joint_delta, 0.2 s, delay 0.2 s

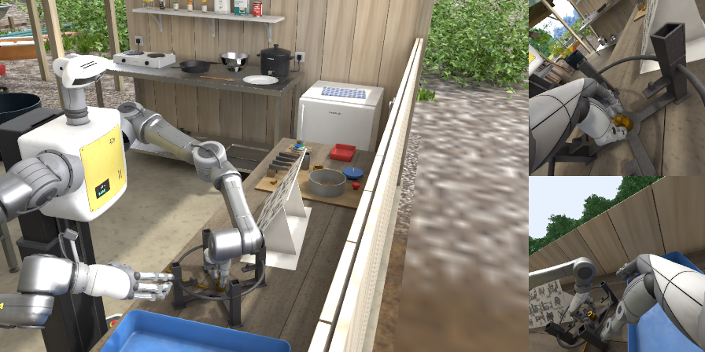R joints -36 73 27 122 -61 31 -156, 430 -357 251, 20 84 -50, 97 -23 0, 104, tips 9 -10 133, 25 112 135, 7 113 135, -11 113 131. L joints 90 -3 -93 41 -77 110 3, 531 -117 59, 0 0 -100, 55 -83 0, 27, tips 15 -29 134, 25 -72 135, 7 -72 135, -11 -44 71. Torso joints 730. Base. Camera 868 -1107 933, -19 87 -45, 97 22 3

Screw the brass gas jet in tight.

Rt500500500i500500500r500500500 L502499498501497501492491t501495500i500505500m500505500r500500500 B500500500
